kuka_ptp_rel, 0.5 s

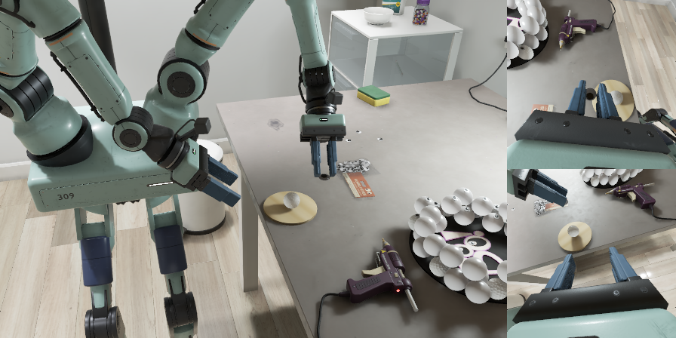R joints -50 39 -5 131 143 26 -4, 192 226 105, 11 76 -64, 99 -13 1, 64. L joints 75 8 -4 135 76 55 20, 158 440 93, 72 -15 -68, -21 -98 0, 23. Torso joints 288. Camera 953 92 635, -82 20 -53, 23 97 0

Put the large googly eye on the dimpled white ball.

R: PTP_REL {A1 -0.04, A2 0.04, A3 -0.03, A4 0.01, A5 0.05, A6 0.04, A7 -0.03}
L: PTP_REL {A1 -0.43, A2 1.59, A3 3.79, A4 4.24, A5 -4.10, A6 -2.11, A7 -7.29}
L: GRIP(16.7)
